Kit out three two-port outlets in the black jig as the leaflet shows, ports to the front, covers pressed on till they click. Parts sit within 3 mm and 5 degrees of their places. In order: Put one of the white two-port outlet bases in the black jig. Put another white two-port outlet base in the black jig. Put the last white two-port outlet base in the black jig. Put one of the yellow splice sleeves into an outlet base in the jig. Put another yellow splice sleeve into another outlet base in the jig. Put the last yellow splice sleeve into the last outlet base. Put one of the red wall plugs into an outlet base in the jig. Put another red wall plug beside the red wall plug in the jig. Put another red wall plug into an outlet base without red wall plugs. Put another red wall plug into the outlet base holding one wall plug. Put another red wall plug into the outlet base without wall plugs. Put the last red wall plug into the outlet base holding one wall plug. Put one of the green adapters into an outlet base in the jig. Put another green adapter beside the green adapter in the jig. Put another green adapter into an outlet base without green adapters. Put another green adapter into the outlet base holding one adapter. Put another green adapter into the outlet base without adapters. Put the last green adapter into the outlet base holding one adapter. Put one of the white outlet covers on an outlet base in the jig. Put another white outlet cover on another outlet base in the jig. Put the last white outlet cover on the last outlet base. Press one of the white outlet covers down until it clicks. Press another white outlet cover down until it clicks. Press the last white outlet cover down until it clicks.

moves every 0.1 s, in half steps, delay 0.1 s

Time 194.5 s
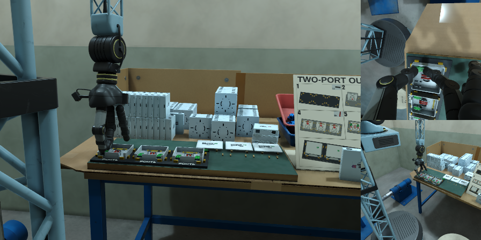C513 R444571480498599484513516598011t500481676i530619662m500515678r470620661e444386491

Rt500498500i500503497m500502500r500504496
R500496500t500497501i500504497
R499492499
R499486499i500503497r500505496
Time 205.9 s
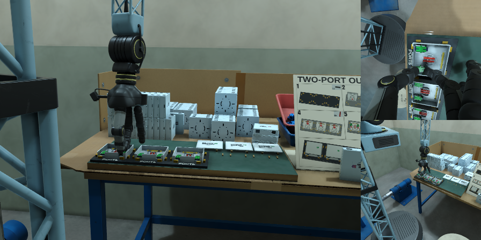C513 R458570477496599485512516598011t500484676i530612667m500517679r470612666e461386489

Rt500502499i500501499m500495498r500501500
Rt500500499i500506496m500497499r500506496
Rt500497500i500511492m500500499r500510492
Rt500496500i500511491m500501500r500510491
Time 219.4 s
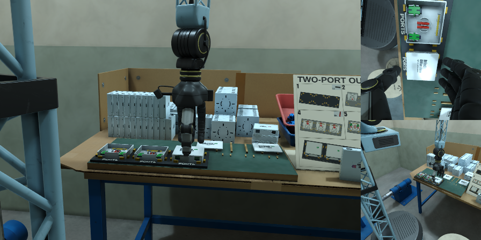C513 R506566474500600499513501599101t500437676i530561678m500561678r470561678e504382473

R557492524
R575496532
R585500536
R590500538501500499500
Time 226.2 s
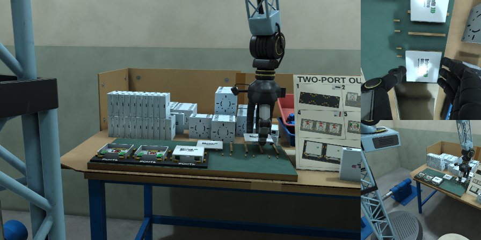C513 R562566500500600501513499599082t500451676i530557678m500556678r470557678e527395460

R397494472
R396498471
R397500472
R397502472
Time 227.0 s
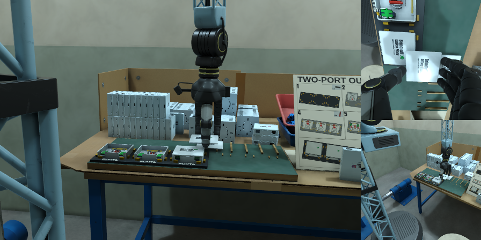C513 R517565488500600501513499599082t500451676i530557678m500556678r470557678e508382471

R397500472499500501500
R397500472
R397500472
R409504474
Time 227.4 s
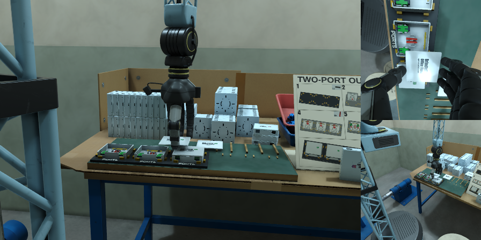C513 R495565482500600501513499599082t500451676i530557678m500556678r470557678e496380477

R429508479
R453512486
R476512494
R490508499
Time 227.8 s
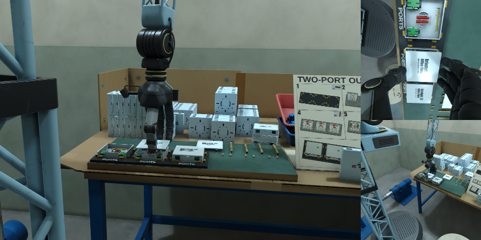C513 R481567478500600500513500599082t500451676i530557678m500556678r470557678e486382482

hold
hold
R501500499
hold
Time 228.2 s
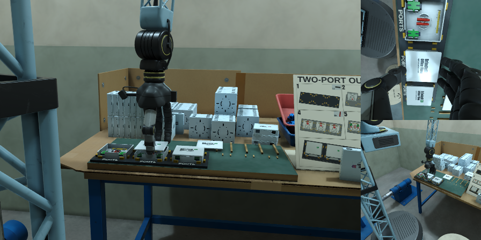C513 R480568478500600500513500599082t500451676i530557678m500556678r470557678e486383482

R501502499
R501506496
R501508493
R501510496
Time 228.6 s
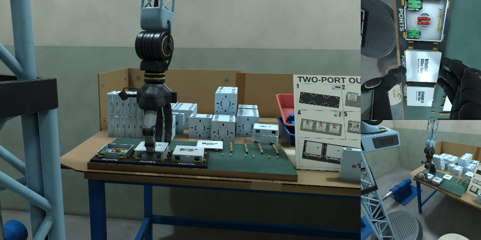C513 R481569477500600500513500599082t500451676i530557678m500556678r470557678e486384482

R500510500
R500508500
R500498500
R500498500
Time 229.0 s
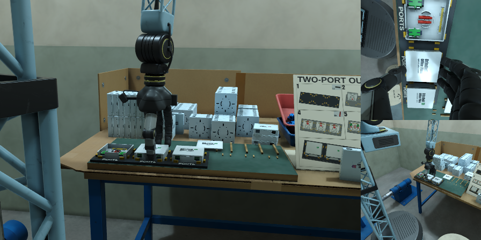C513 R481570477500600500513500599081t500452676i530557678m500556678r470556678e487386483

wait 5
Rt500502500i500499500m500499500r500499500
Rt500499500i500501500m500501500r500501500
hold
Rt500499500i500501500m500501500r500501500
Rt500499500i500502500m500501500r500501500
Rt500497500i500503500m500503500r500503500
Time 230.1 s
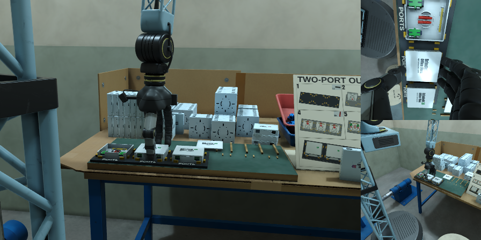C513 R481570477500600500513500599084t500450676i530557678m500557678r470557678e487385483

Rt500491500i500507500m500506500r500506500
Rt500486500m500507500r500507500
Rt500489500i500504500m500505500r500505500
Ri500501500m500501500r500501500
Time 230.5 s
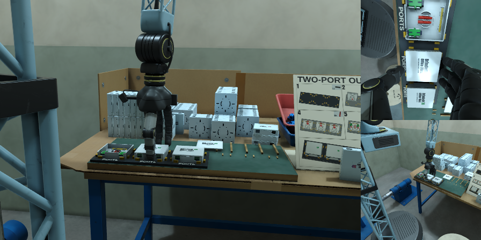C513 R481570477500600500513500599095t500444676i530563678m500562678r470562678e487385483

Ri500499500m500499500r500499500
Rt500499500i500498500m500498500r500498500
R500494500i500497500m500497500r500497500
R500490500
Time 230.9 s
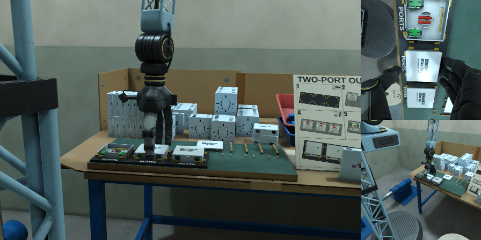C513 R481570477500600500513500599102t500438676i530563678m500563678r470563678e487385483

R500480500
R500472500
R510470507
R523476516
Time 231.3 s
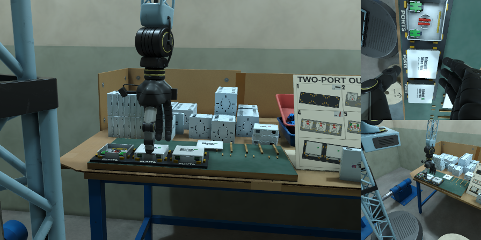C513 R481565477500600500513500599100t500437676i530561678m500561678r470561678e486381482

R542486531
R561494546
R577498556
R584500560
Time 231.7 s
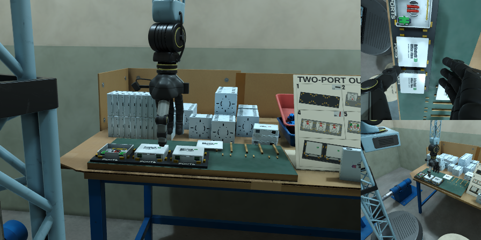C513 R491563485500600500513500599100t500437676i530561678m500561678r470561678e489378479

R585502564
R585504564
R584512563
R584522560
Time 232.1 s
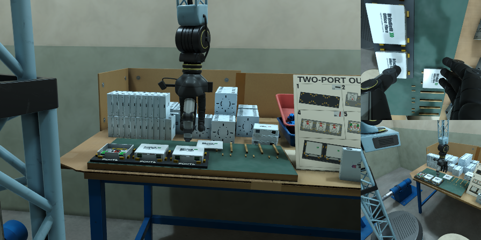C513 R510563499499600500513500599100t500437676i530561678m500561678r470561678e497380477

R569530552501500499500
R552532538
R530526523
R514516511
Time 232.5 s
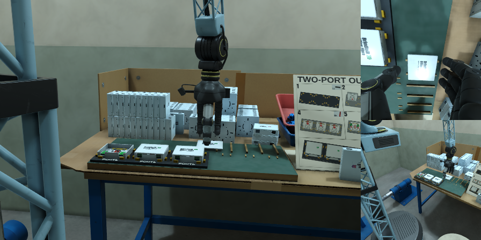C513 R523570509500600500513500599100t500437676i530561678m500561678r470561678e503390476

hold
R500502500
hold
hold
hold
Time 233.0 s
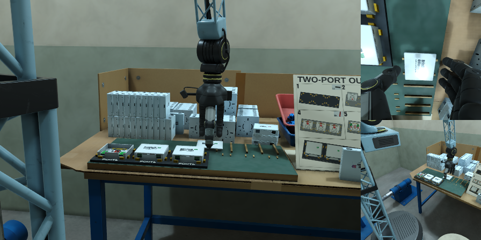C513 R524571509500600500513500599100t500437676i530561678m500561678r470561678e504393476

R499502499
R500508497
R500512497
R500512500
R500510500
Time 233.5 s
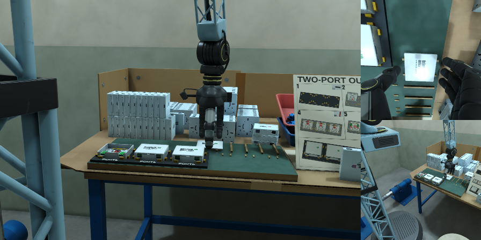C513 R524573509500600500513500599100t500437676i530561678m500561678r470561678e504394476

R500512500
R500512500
R500510500
hold
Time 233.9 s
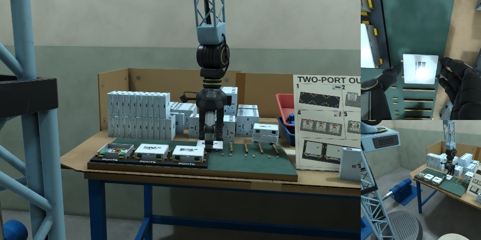C513 R524575509500600500513500599100t500437676i530561678m500561678r470561678e504397477

R500500500
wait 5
Ri500499500m500499500r500499500
Rt500503500i500495500m500495500r500495500
hold
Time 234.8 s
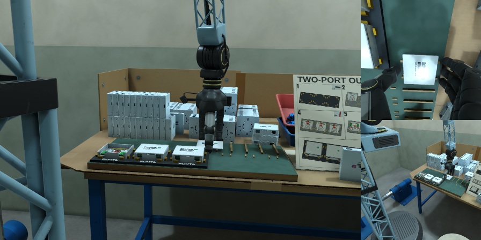C513 R524576509500600500513500599101t500437676i530561678m500561678r470561678e504397477

Rt500504500i500495500m500495500r500495500
Rt500504500i500495500m500495500r500495500
Ri500495500m500495500r500495500
Rt500503500i500499500m500499500r500499500
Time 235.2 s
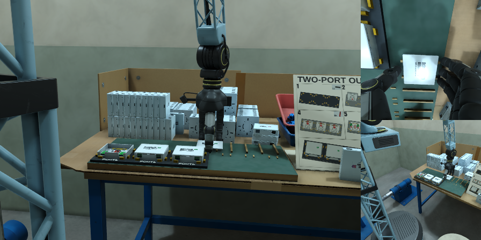C513 R524576509500600500513500599093t500440676i530556678m500556678r470556678e504397477

R500500497t500504500m500501500r500501500
Rt500504500i500501500m500501500
Rt500504500
Rt500505500
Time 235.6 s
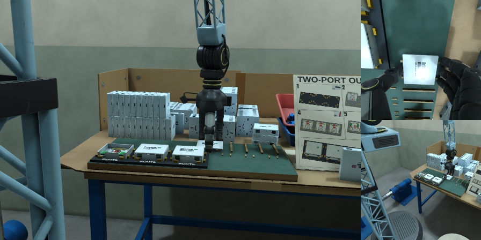C513 R524576509500600500513500599090t500442676i530556678m500556678r470556678e504397477

Rt500505500
Rt500505500
Rt500505500
Rt500505500
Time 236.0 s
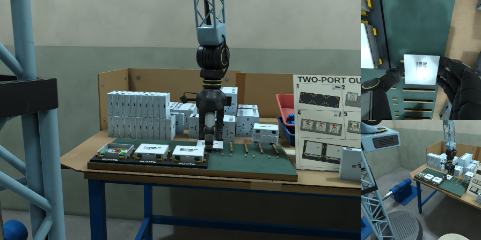C513 R524576509500600500513500599087t500446676i530556678m500556678r470557678e504397477

Rt500505500
Rt500505500
Rt500505500
Rt500501500
Rt500503500i500498500m500498500r500498500
R500500500t500505500i500497500m500497500r500497500
R500496500
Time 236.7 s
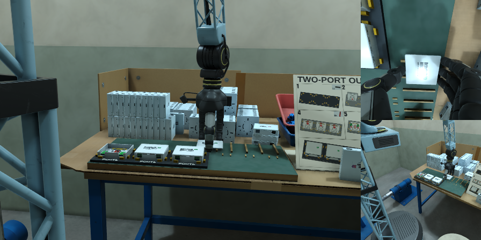C513 R524576509500600500513500599084t500449676i530556678m500556678r470557678e504397477

R500490500i500497500m500497500r500497500
R499482499i500496500m500496500r500496500
R494472497t500505499
R477466492
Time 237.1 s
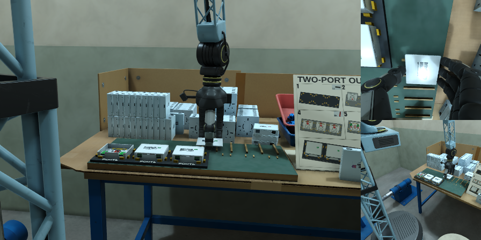C513 R524573509500600500513500599082t500450676i530555678m500555678r470555678e504395476

R459466486r500497500
R437472476
R418480470
R407490465
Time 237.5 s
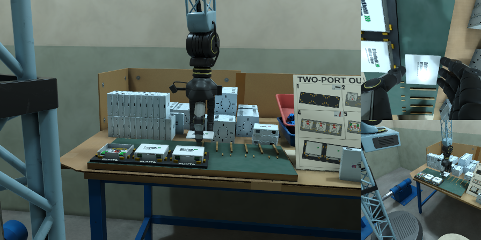C513 R514566505500600501513499599082t500450676i530555678m500555678r470555678e500386477

R404496465
R404500462
R406500463
R404500465
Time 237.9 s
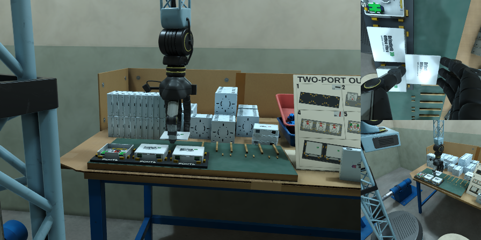C513 R493565497500600501513499599082t500450676i530555678m500555678r470555678e488382481

R403500463
R403500463497498500500
R404500465
R407500465
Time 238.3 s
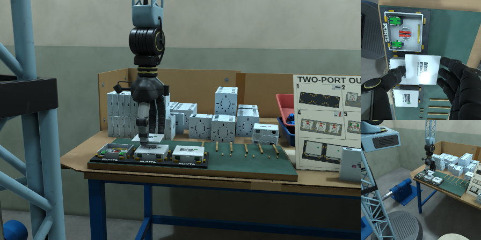C513 R472565490500600500513500599082t500450676i530555678m500555678r470555678e474380485

R410502464
R426506471
R444510478
R468510487
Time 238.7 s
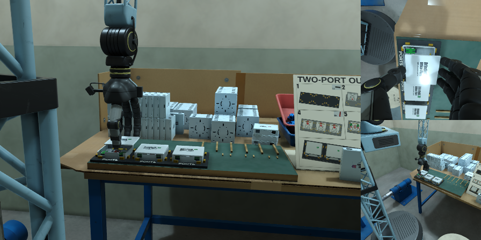C513 R455566483501600500512500599082t500450676i530555678m500555678r470555678e459381488

R486510495
R496506499501500501500
hold
hold
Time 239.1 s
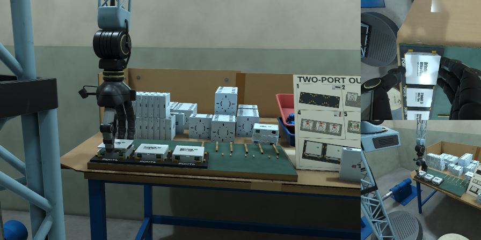C513 R451568482500600500513500599082t500450676i530555678m500555678r470555678e456383489

hold
R500502500
R500506497497500500500
R500510497497502500500
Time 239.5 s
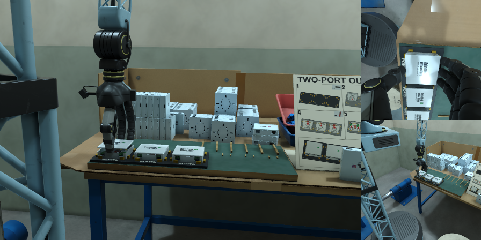C513 R451568482500600500513500599082t500450676i530555678m500555678r470555678e457383489

R500510497
R500510497
R500508500
hold
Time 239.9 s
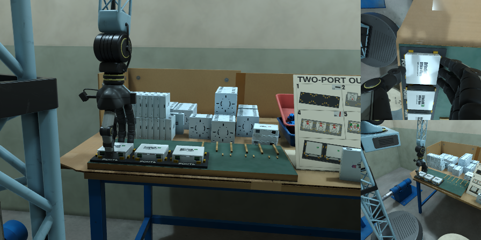C513 R451571481500600499513501599082t500450676i530555678m500555678r470555678e456386490

R500498500
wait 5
Rt500503500i500498500m500498500r500498500
Rt500501500i500499500m500499500r500499500
Rt500499500i500501500m500501500r500501500
hold
Rt500499500i500502500m500502500r500502500
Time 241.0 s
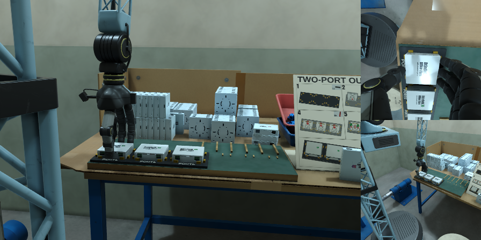C513 R451570481500600499513501599084t500448676i530556678m500556678r470556678e456386490

Rt500499500m500502500r500502500
Rt500496500i500504500m500504500r500504500
Rt500490500i500507500m500507500r500507500
Rt500490500i500506500m500506500r500506500
Rt500492500i500503500m500503500r500503500
Ri500499500m500499500r500499500
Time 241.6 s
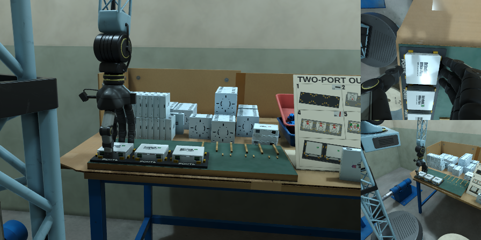C513 R451570481500600499513501599097t500442676i530562678m500562678r470562678e456386490

hold
Rm500498500r500498500
R500494500
R500488500503500500500
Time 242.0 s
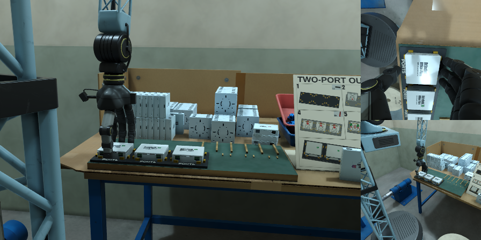C513 R451570481500600499513501599100t500438676i530561678m500561678r470561678e456386490

R502484504
R502484507
R502484510
R500486508
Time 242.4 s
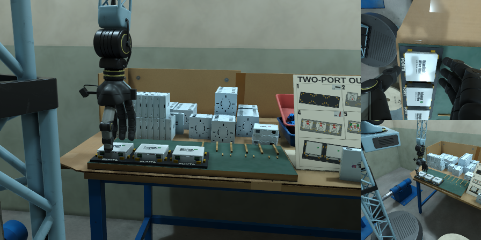C513 R452567483500600500513500599100t500438676i530561678m500561678r470561678e457383489

R502492504
R501498501
hold
hold
Rt500516500i500483500m500484500r500484500
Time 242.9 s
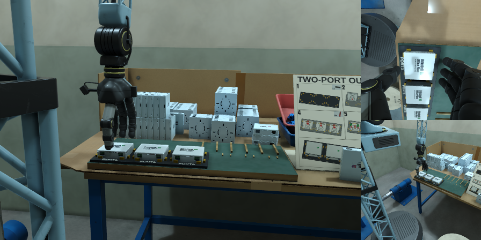C513 R452566483500600500513500599100t500438676i530561678m500561678r470561678e456381489

Rt500531501i500481501m500481501r500481501
Rt500526502i500485502m500485502r500485502
Rt500524502i500488503m500487503r500487503
Rt500524500i500487502m500487502r500487502
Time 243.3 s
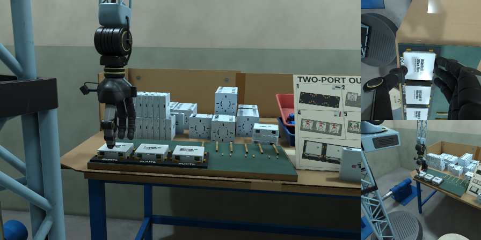C513 R452566483500600500513500599063t500459677i530545679m500545679r470545679e456381489

Rt500524498i500485501m500485501r500485501
Ri500484499m500483499r500484499
Rt500510498i500483498m500483498r500483498
Ri500483498m500483498r500483498
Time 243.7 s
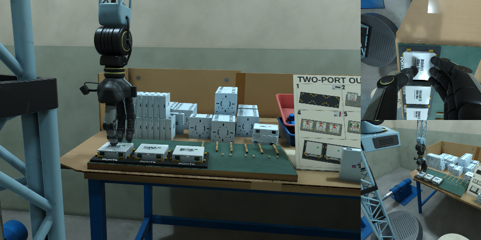C513 R452566483500600500513500599024t500483677i530530681m500530681r470530681e456381489

Ri500485498m500486498r500485498
hold
Rr500495499
hold
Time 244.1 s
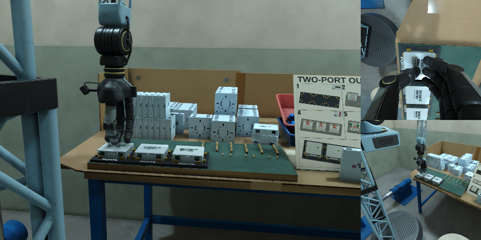C513 R452566483500600500513500599002t500487676i530512679m500512679r470512679e456381489

R500508500
R500516500
R500520500
R500518500
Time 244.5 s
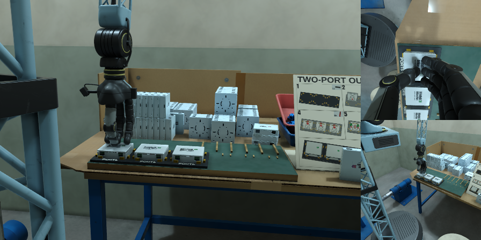C513 R452567483500600500513500599001t500487676i530510678m500511678r470511678e456383489

R500522500
R500528500t500501501
R500532500i500501500m500501500r500501500
R500536500t500502502
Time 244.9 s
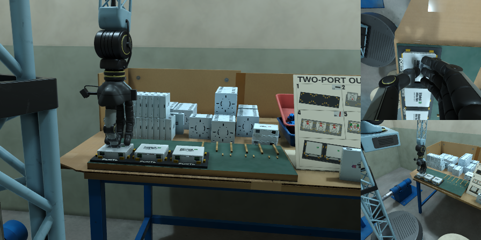C513 R452568484500600500513500599000t500487675i530510678m500510678r470510678e456383489

hold
Rt500501503r500501501
R501528501
R500518503
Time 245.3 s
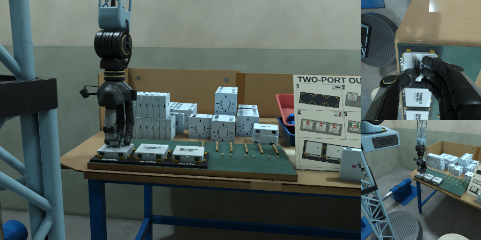C513 R452568483500600499513501599000t500489675i530511678m500511678r470511678e456383489

R502506504t500496500i500499500m500498500r500498500
R502496504t500493500
R501490501t500493499m500499500
R501486499t500497499r500499500
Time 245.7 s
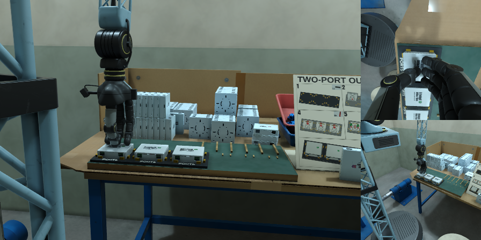C513 R452568484500600500513500599000t500487676i530511678m500511678r470511678e456383489

R511486497t500501500r500501500
R525488496t500503500r500501500
R549494494t500503500
R569498491
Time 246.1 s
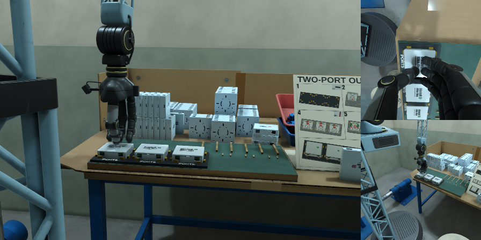C513 R454565483500600500513500599002t500485676i530510678m500510678r470510678e459380488

R585500489
R587500489t500501500
R575504491
R556506493
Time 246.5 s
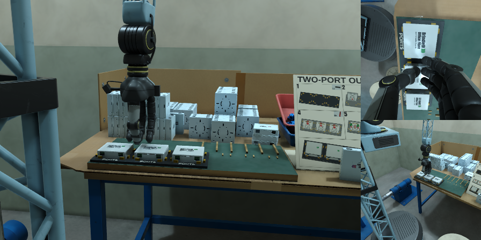C513 R471564481500600500513500599000t500487676i530510678m500510678r470511678e474379485

R531510496
R513510498
hold
hold
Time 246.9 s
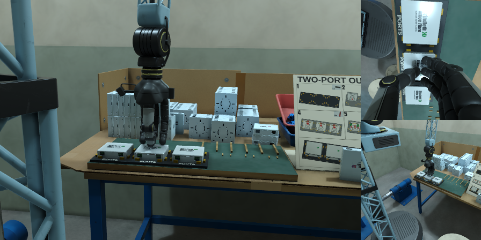C513 R479566480500600500513500599000t500487676i530510678m500510678r470511678e482381483

R500500500
hold
hold
R500506500
R500512500
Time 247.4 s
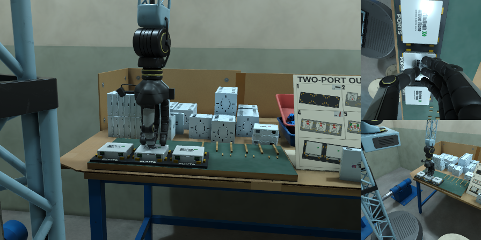C513 R479566480500600500513500599000t500487676i530510678m500510678r470511678e482381483

R500516500
R500516500
R500524500t500500501
R500528500
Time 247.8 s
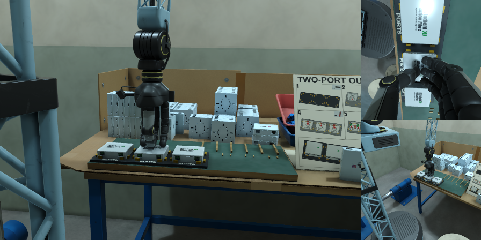C513 R479568480500600500513500599000t500487675i530510678m500510678r470511678e482383484

R500532500t500499503m500501501r500500501
R500536500i500501501
Rt500498504
Rt500497504
